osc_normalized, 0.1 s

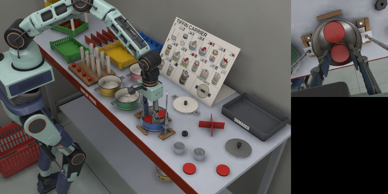R 318 -542 65, 1 0 -100, -1 -100 0, 50. Base. Camera -351 -1339 1011, 49 61 -63, 78 -63 0

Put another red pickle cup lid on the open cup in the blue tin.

[0.000, 0.000, 0.000, 0.000, 0.000, 0.000, 0.41, 0.000, 0.000, 0.000]
